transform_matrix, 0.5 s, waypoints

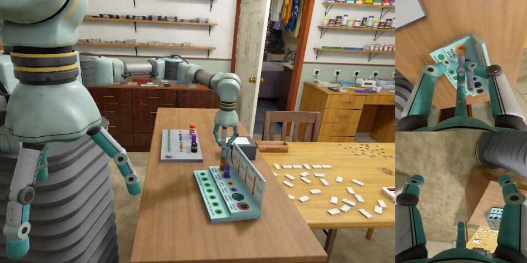R 378 -360 381, 0 0 -100, 0 100 0, 142, tips 0 -82 147, 71 41 147, -71 41 147. L 540 364 146, 1 1 -100, 89 46 1, 12, tips 0 14 145, 12 -7 145, -12 -7 146. Base. Camera 579 -617 592, -14 92 -37, 98 17 4
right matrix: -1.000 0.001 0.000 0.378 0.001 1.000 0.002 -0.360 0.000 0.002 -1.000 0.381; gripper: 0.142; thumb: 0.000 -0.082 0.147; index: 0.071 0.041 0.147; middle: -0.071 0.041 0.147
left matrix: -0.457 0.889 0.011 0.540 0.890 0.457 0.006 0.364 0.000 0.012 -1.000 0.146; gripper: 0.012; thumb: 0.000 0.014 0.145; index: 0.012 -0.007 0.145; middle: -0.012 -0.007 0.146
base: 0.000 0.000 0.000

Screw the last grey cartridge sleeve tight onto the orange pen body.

right matrix: -1.000 0.001 0.000 0.379 0.001 1.000 0.001 -0.359 0.000 0.001 -1.000 0.381
left matrix: 0.464 0.886 0.004 0.540 0.886 -0.464 0.005 0.365 0.006 0.001 -1.000 0.140; gripper: 0.001; thumb: 0.000 0.002 0.139; index: -0.004 0.002 0.136; middle: 0.005 0.003 0.135
